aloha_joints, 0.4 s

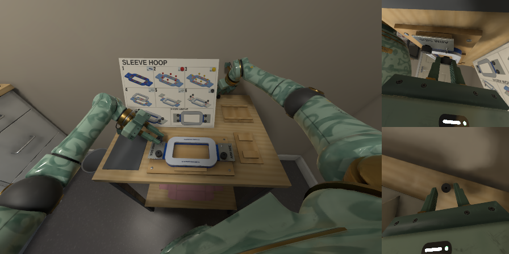R joints 75 48 -61 55 -128 72 160, 680 -458 41, 47 4 -88, 6 -100 -2, 40. L joints 68 5 -51 58 140 -120 135, 483 -40 66, -53 -61 -59, 75 -66 1, 24. Torso joints 290. Base. Head -24 48. Camera 157 -32 473, 60 -27 -75, -41 -91 0
[1.180, 0.090, -0.895, 1.006, 2.441, -2.099, 2.357, 0.22, 1.314, 0.837, -1.073, 0.965, -2.231, 1.250, 2.800, 0.36, 0.290, 0.000, 0.000, 0.000, -0.425, 0.845]

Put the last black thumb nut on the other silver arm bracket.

[1.159, 0.089, -0.897, 1.017, 2.417, -2.081, 2.344, 0.13, 1.297, 0.789, -1.063, 0.874, -2.213, 1.203, 2.763, 0.36, 0.290, 0.000, 0.000, 0.000, -0.424, 0.845]
